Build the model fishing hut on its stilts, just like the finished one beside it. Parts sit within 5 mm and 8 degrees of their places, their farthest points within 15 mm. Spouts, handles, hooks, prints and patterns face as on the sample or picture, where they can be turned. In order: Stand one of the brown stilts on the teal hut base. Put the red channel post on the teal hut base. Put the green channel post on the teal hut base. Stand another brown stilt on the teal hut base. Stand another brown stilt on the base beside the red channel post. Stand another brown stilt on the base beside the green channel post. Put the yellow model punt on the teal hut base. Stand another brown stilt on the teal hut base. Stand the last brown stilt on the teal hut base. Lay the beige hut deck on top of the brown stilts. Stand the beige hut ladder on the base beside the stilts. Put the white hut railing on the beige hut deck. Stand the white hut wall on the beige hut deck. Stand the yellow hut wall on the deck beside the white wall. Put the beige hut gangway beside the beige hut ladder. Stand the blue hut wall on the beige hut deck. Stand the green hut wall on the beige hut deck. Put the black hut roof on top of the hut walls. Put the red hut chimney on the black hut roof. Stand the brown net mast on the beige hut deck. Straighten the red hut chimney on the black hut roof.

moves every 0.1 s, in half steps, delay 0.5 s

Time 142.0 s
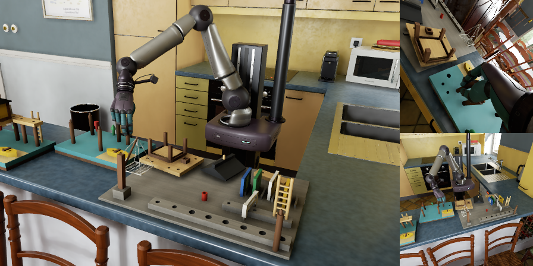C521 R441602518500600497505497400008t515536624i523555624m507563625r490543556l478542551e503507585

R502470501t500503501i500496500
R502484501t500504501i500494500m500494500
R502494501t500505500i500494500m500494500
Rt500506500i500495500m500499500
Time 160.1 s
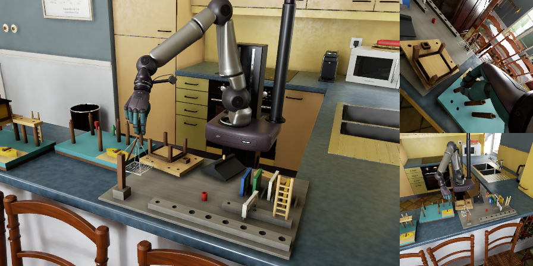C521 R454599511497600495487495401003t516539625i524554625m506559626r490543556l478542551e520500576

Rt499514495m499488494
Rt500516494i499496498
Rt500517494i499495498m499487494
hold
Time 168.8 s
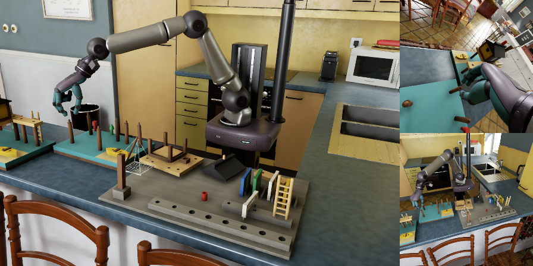C521 R392585517500600500408500460019t515530624i524564625m506564625r490541566l479539559e497512559

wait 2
R499504502
R496510502500498500500
R494518501500496500500
R494522501
R497524500
R499524502t500505500i500495500m500496500
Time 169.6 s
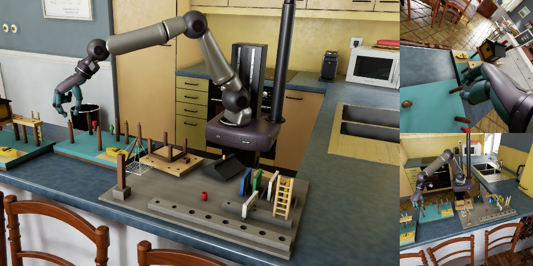C521 R392586517500600500408500461019t515530624i524564625m506564625r490541566l479539559e497512559

R502518501
R502510501t500505500i500494500m500496500
Rt500505500i500494500m500496500
Rt500504500i500494500m500496500
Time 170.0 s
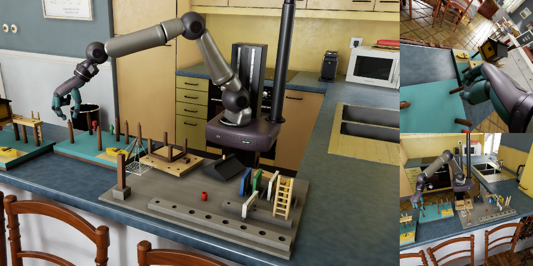C521 R390590517500600500409500459019t515530624i524564625m506564625r490541566l479539559e495514559

Rt500504500i500494500m500496500
Rt500499500i500495500m500495500
Rm500495500
Rt500504499m500500499
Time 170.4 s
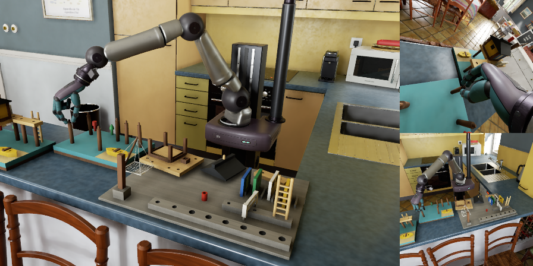C521 R390592517500600500409500459008t515535624i524557626m506559625r490541566l479539559e494514558

Rt501509498i499496498m500498498r500500499l500500499
R506500502t501510497r500500497l501500497
Rt501508498
Ri499498499m500495498r500500497
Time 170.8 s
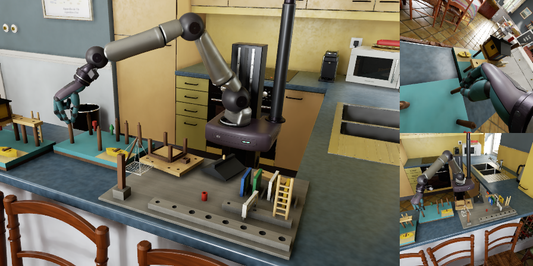C521 R390592517500600500409500459002t515536625i524552626m506555626r490541566l479539559e494514558

Rr500500497l500500498
R504500501t500508497i499497499m500496498l500500498
R506504502
R506506502t501509497i499496499m499495498r500500497l501501498
Rt501509497m499494498l500501498
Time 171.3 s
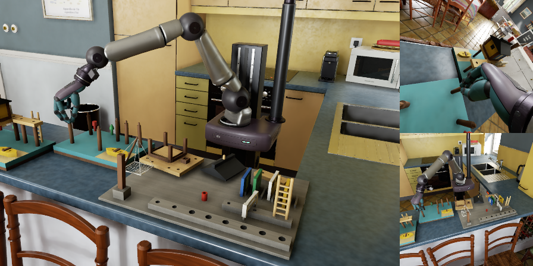C521 R391592517500600500409500459000t515539624i524550625m506556625r490541563l479539557e494514559

Rt501509497l500501498
R503506503r500501498l500501498
hold
hold
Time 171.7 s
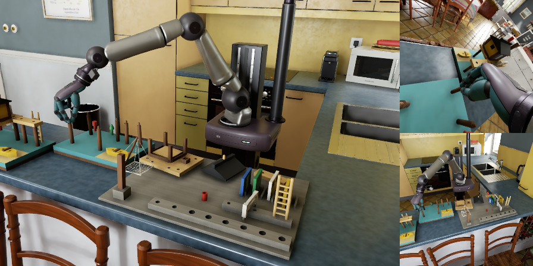C521 R391592517500600500409500459000t515540624i524550625m507557625r490540561l479539555e494514559

R506506502r499501499l500501499
R510506503
R510502503
R509500502r500501499
R504498501t501504499i500501500m500496498r500500501l500499501
R503498503t500497500i500507500m501500499r500499504l501499503
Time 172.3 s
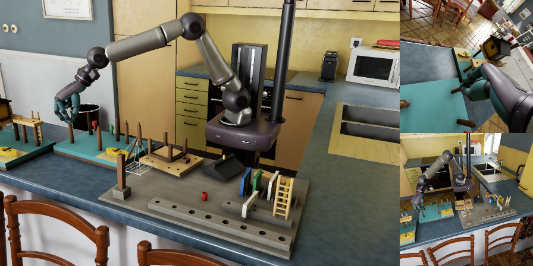C521 R391593517500600500409500459000t515540624i524548625m506557626r490541557l479541552e495514559

Rt500492501i501512501m501503499r500498509l501498507
Rt500492500i500509500m501503499l501498506
Ri500511501m500503500
Ri499505500r500500502l500499502
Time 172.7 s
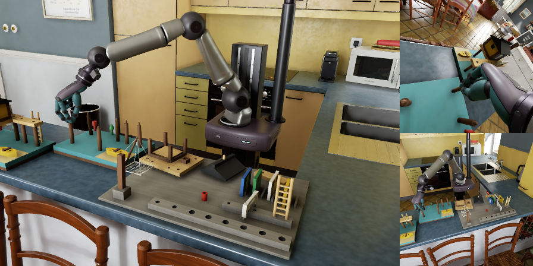C521 R392592517500600500409500459000t515541624i524548625m506558626r490542556l478542551e495513559

Rt500499500i500502500l500500502
Rr500500501
R502496501
hold
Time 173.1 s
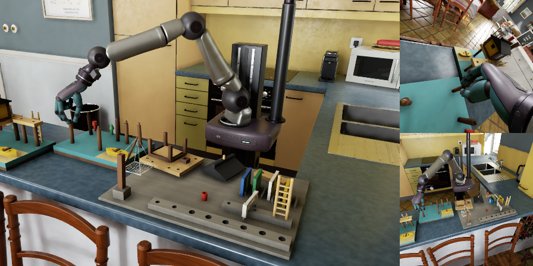C521 R392593517500600500409500459012t515533624i524559625m507561625r490540565l479539558e495513559

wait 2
R502488501
R504478501500498500500
R508468499499494502500
R514466499499486502500m500499500
R521468496500476500500
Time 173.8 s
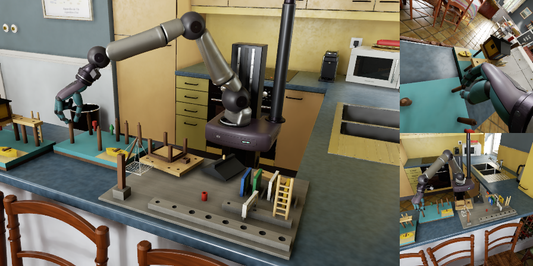C521 R392592517500600500409500459015t515532624i524562625m506562625r490540566l479539560e495513559

R529476496500466500500t500493500i500506500m500507500
R539484493500456500500t500481500i500518500m500519500
R546488491500448500500t500471500i499525501m500530500
R550490489500442500500t500468501i500535500m500535500
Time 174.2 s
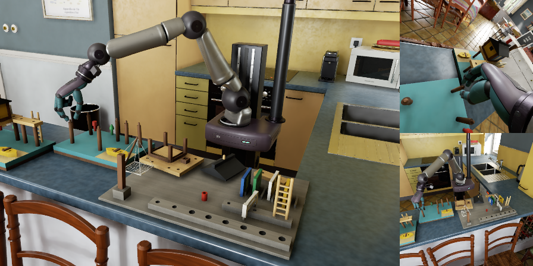C521 R392589517500600500410500457015t515532624i524562625m506562625r490540566l479539560e496513559

R553490489500440500500t500475499m500528499
R556494489498438499500t500483498i500515498m500516499
R556494489498436499500i500506498
R556496489498436499500
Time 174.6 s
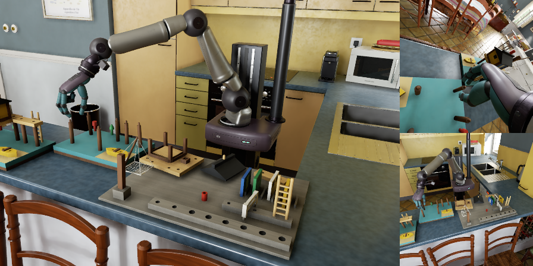C521 R398585516500600500423500437047t515516624i524578626m506579626r490540566l479539560e497511566

R556498489500436500500
R556498489500436500500
R556498489500436500500
R556500489498436499500
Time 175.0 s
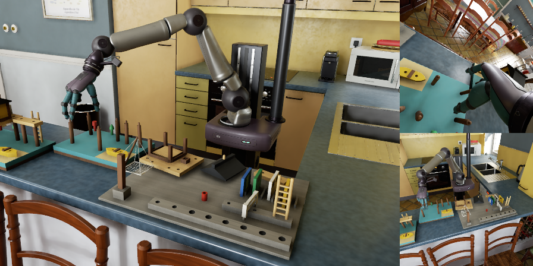C521 R406584514500600500446500416096t515490624i524603625m506606625r490540566l479539560e497510572

R556500489498436499500
R556502489500436500500
R556502489500436500500
R556502489500436500500
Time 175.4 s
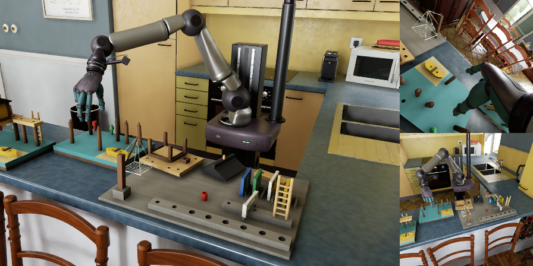C521 R416584511500600501486500401096t515488623i524603625m506606625r490540566l479539560e494512577

R556502489498436499500
R556504489500436500500
R556504489501436498500
R557504487501436498500
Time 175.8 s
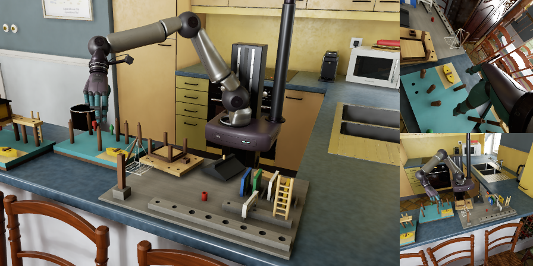C521 R424584510500600500519500402096t515488623i524603625m506606625r490540566l479539560e491514578

R557504487501438498500
R556506489500438500500
R556506489500436500500
R556506489500436500500
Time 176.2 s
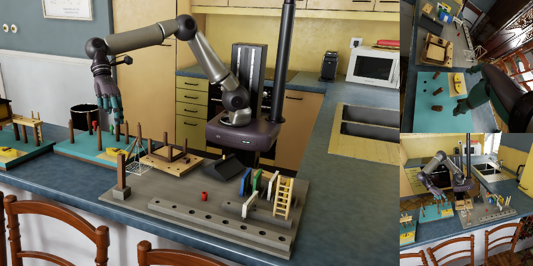C521 R434585507499600500558500418096t515488623i524603625m506606625r490540566l479539560e487517576

R557506487500436500500
R556508489500436500500
R556508489501436498500
R556510489501436498500
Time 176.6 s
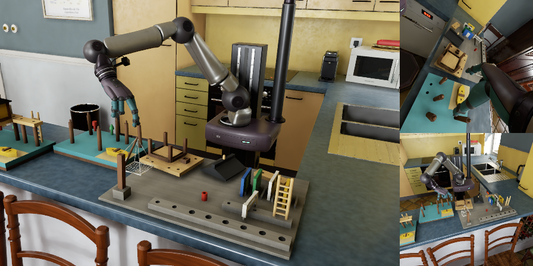C521 R443586505500600500581500441096t515488623i524603625m506606625r490540566l479539560e485518573

R556510489501438498500
R557512487500438500500
R556512489500436500500
R556512489500436500500
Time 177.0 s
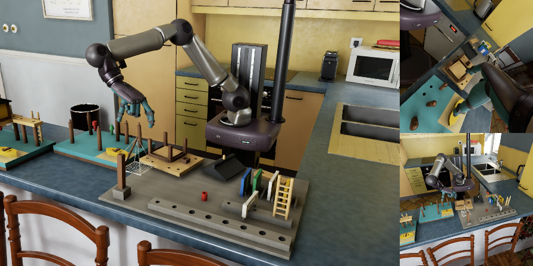C521 R453588503500600500598500480096t515488623i524603625m506606625r490540566l479539560e484520568

R556514489500436500500
R556516489500436500500
R554518487500438500500
R553520489500440500500
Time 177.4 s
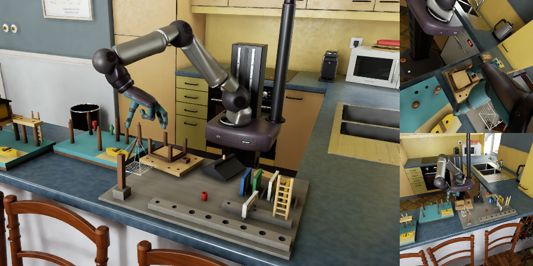C521 R462590500500600500599500517096t515488623i524603625m506606625r490540566l479539560e484521563

R549522491500444500500
R543522491500450500500
R538522492500458500500
R529524496500468500500
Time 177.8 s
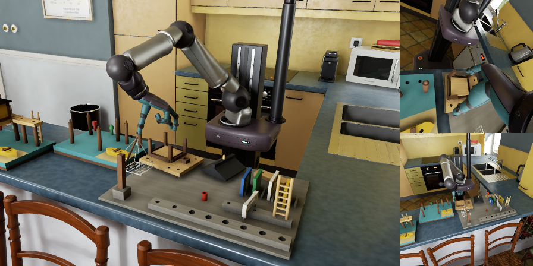C521 R471593498500600500585500552096t515488623i524603625m506606625r490540566l479539560e485521558

R521524496500476500500
R513522500500486500500
R507516501
R503508503500498500500
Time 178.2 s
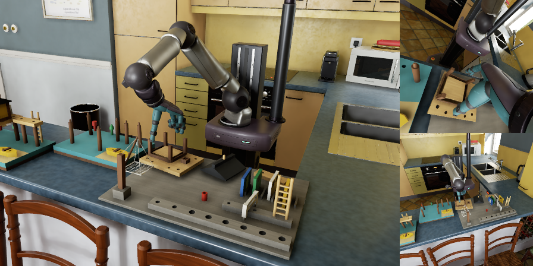C521 R478596496500600500568500574096t515488623i524603625m506606625r490540566l479539560e486521555

R502502501
hold
hold
hold
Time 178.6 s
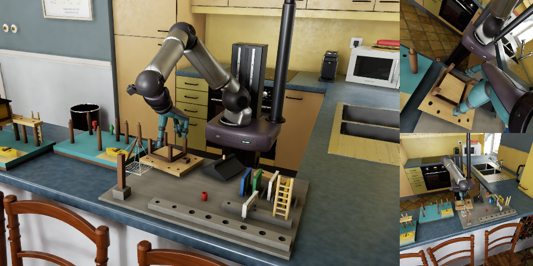C521 R481600496500600500557500582096t515488623i524603625m506606625r490540566l479539560e486522552

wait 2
R500508503
R501518506
R502532507
R502542507
R502544504
R500542503t500509501i500496500m500495500
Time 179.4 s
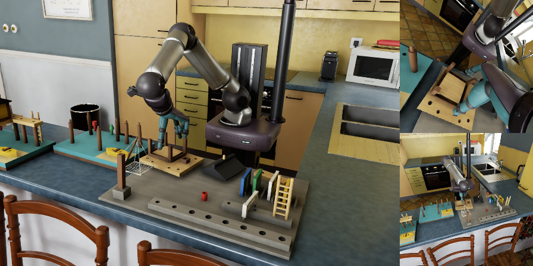C521 R482601496500600500557500582096t515488623i524603625m506606625r490540566l479539560e486523552

R500530503i500496500
R500518503t500508501i500497500m500495500
Rt500502501i500505499m500495500
R502506501m500495500
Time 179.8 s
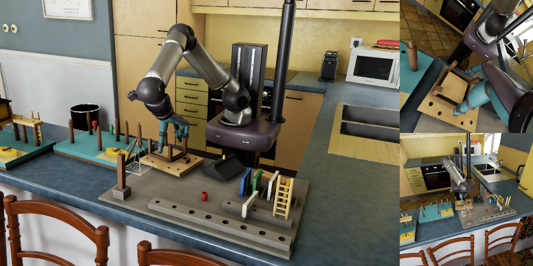C521 R482607496500600500557500582096t515488623i524603625m506606625r490540566l479539560e484524551

Rm500495500
Rt500508501i500499500m500498500l500500499
Rt500518502i500495501m500493500r500500498l500500498
Rt501527502i500491502m500489501r500500497l501500497
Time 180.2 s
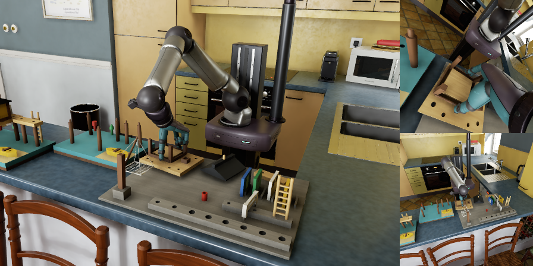C521 R482611496500600500557500582092t515493624i524599626m506602625r490540566l479539560e483526551

Rt501527502i500491502m500487501
Rr500500497l501501497
Rt501527501r500500497
Rl500500498
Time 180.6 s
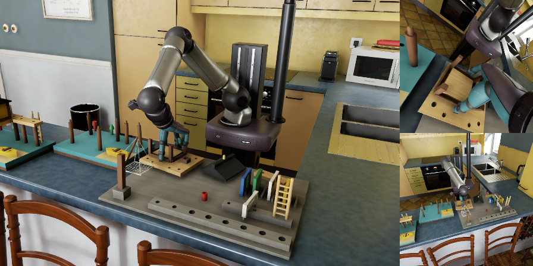C521 R482612496500600500557500582092t515493624i523601626m506599625r490540566l478539559e483526550

Rr500500497l500500498
hold
R500496503r500501497l500501498
R500486503
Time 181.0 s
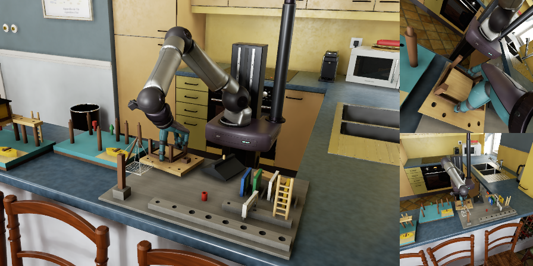C521 R482612496500600500557500582090t515494624i524600626m507598625r490540562l479540556e483526550

R499470502
R497452503499502502500r500501498l500501498
R490434502500510500500
R482416503500522500500
R472410503500534500500r499502499
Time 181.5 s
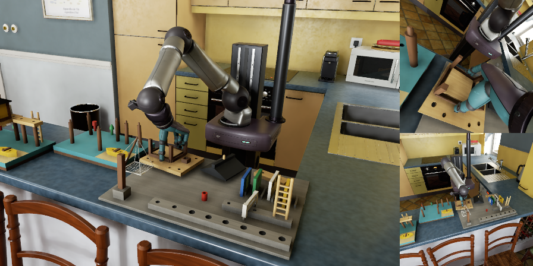C521 R482612496500600501557499582090t515494624i524600626m507598625r490540559l479540553e483526550

R463414504500544500500
R457428506500552500500
R451438506500558500500
R448448507500560500500
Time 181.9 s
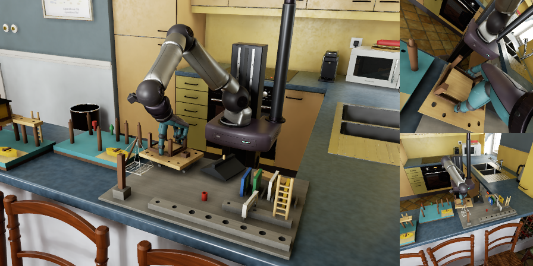C521 R481605496500600500558500581089t515495624i524600626m507599626r490541556l478542551e485523552

R448456510500562500500
R448464510500562500500
R448468510499562502500
R448472510499562502500
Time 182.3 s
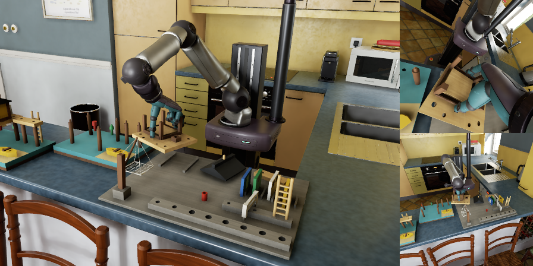C521 R475591497500600500575500566089t515495624i524600626m507599626r490543556l478542551e487521556

R450476511500562500500
R450480511500562500500
R450482514500562500500
R450484514499562502500
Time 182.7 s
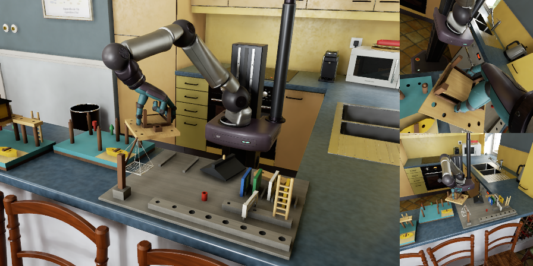C521 R465582498500600500595500531089t515495624i524600626m507599626r490543556l478542551e486520560

R450486514499562502500
R452488515499562502500
R452490515500560500500
R451492516500560500500
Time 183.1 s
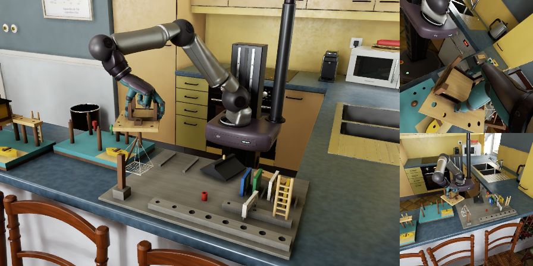C521 R458579499500600501600500499089t515495624i524600626m507599626r490543556l478542551e485520563

R451492516500562500500
R452494518499562502500
R454496519499562502500
R454498519499562502500
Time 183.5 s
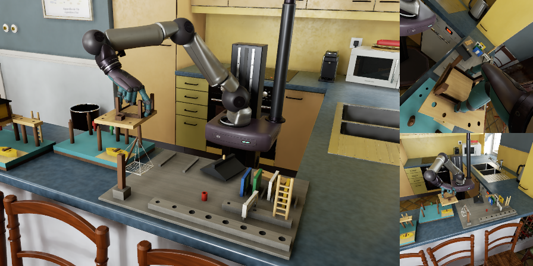C521 R448577502500600500591500459089t515495624i524600626m507599626r490543556l478542551e486518569

R452500521499562502500
R452500521499562502500
R454502522500562500500
R454502522500562500500
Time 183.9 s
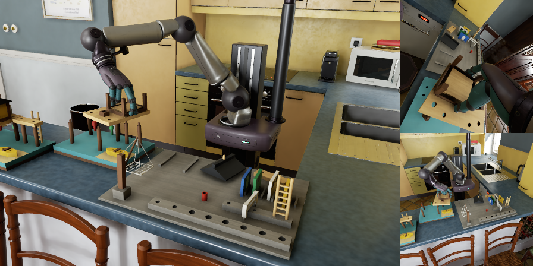C521 R440576504500600501574500432089t515495624i524600626m507599626r490543556l478542551e487517572

R454504522499562502500
R454506525499562502500
R455508523499560502500
R457510524500558500500
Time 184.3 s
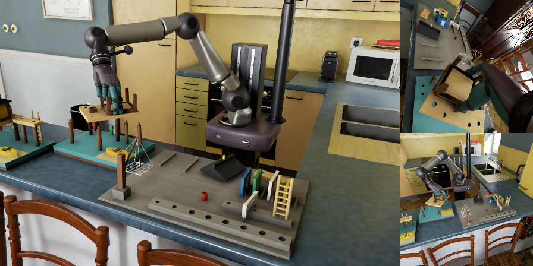C521 R432576507500600500544500410089t515495624i524600626m507599626r490543556l478542551e491514575

R460512524502556501500
R464514522502550501500
R469516519500544503500
R475516515499536502500
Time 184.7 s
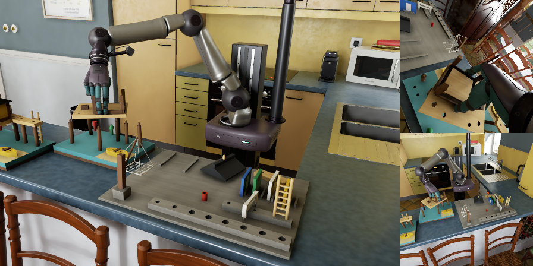C521 R423577510500600500509500400089t515495624i524600626m507599626r490543556l478542551e495512577

R483516512499528502500
R490514510500518500500
R495512506500510500500
R497508503
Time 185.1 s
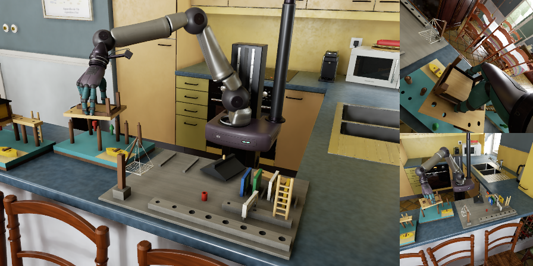C521 R416580514501600500476500403089t515495624i524600626m507599626r490543556l478542551e498510576

hold
hold
hold
hold
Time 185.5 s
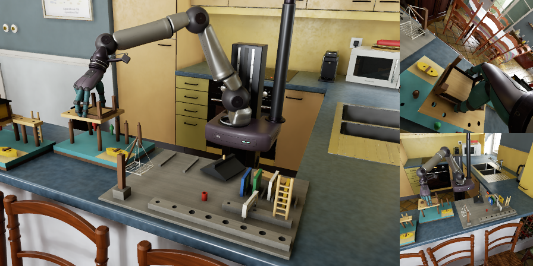C521 R412583516500600500459500409089t515495624i524600626m507599626r490543556l478542551e499509576

hold
hold
hold
hold
R503500503499502502500
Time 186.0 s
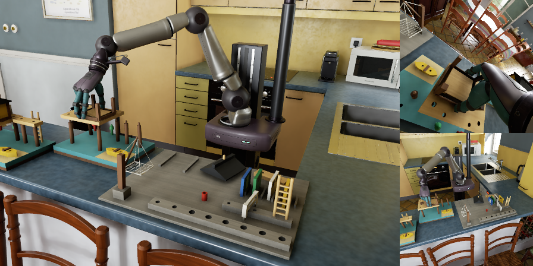C521 R411584516500600500457500410089t515495624i524600626m507599626r490543556l478542551e499509575

R503504503499504502500
R504508501497504503500
R503510500499504502500
R502512501
R502512501
R502512501
R502512501e494504508
R502516501
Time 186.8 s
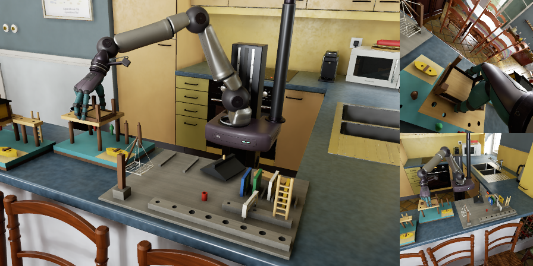C521 R412585516499600499456499410089t515495624i524600626m507599626r490543556l478542551e499509576

R502518501
R502498501500500500500
hold
hold
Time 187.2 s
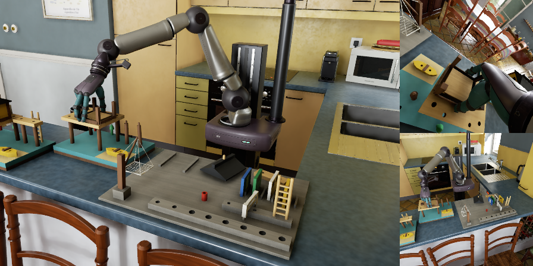C521 R412587516499600499455498411090t515494624i524600626m507599626r490543556l478542551e499509576

hold
hold
hold
hold
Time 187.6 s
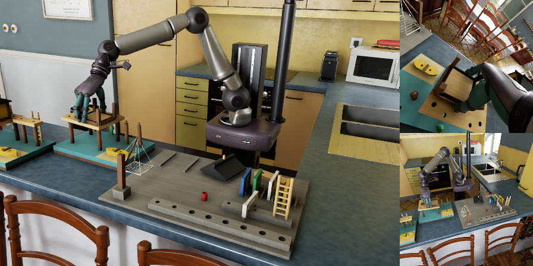C521 R412587516499600499455498411089t515494624i524600626m507598626r490543556l478542551e498509576

R502500504
R502504504498500499500
R502506504
R500510503498500496500
R500514503
R502498501500500500500
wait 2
